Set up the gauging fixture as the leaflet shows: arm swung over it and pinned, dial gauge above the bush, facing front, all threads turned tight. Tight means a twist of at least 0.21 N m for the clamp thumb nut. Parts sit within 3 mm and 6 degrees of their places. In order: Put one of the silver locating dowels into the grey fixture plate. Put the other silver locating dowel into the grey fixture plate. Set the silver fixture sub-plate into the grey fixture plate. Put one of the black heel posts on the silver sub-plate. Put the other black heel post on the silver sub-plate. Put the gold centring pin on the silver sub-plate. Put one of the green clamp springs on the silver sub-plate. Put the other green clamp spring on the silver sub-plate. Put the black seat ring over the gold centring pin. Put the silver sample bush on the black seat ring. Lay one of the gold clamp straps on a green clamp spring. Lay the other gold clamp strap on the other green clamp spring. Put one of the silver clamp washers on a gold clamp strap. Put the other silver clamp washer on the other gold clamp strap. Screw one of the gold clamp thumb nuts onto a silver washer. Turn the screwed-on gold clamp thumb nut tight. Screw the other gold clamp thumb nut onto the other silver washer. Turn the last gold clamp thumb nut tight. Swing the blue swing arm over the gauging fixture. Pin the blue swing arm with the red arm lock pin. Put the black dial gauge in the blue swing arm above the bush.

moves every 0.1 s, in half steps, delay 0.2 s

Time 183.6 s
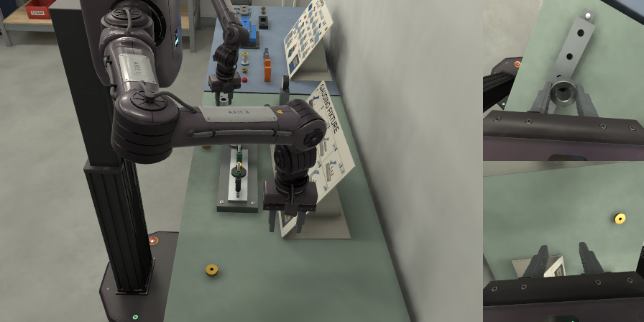C540 R532686405500600500400500502050e467595376 L492715589495598517595500532037e471602633

L525406448500504500500
L537416425e590490467
L547436406501504502500e632476442
Re503504500 L550452398e644450414
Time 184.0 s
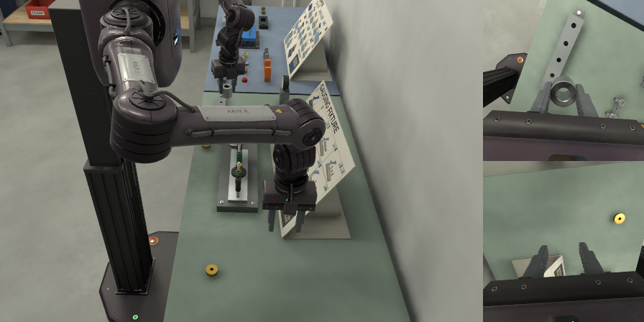C540 R531685405500600500400500502050e467595376 L497696579495599516595500530037e478599630

L548462395500504500500e635430393
L542466392500506500500e615426378
L531470388e591432372
L522470386499504498500e568446373
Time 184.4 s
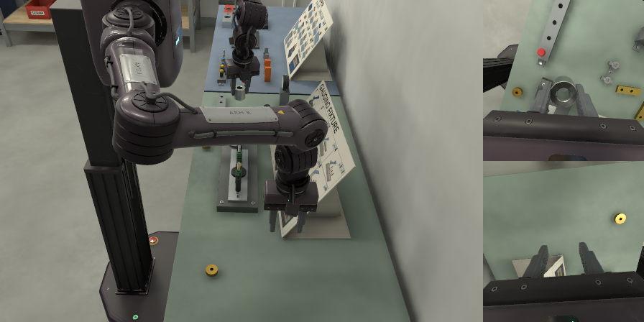C540 R532686404500600500400500502050e467596376 L509688555495598517596500527037e508586608

L512468383499504498500e550452372
L502470381500504500500e537462376
L491472383500504500500e521464376
L484474383499504498500e511476382
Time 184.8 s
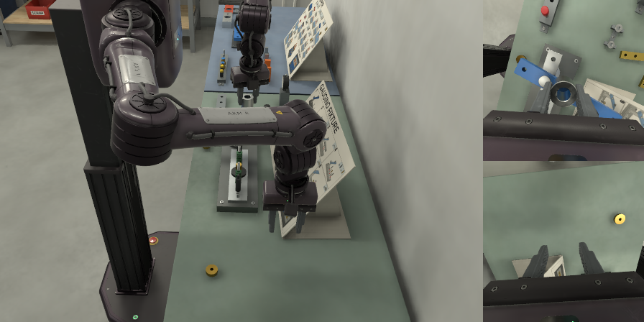C540 R532686404500600500400500502050e467596376 L512681529496598518597500525037e520575580

L478488386497504500500e506500388
L473510390498504501500e503522391
L477544407500504500500e499542396
L483574426499504498500e497556412
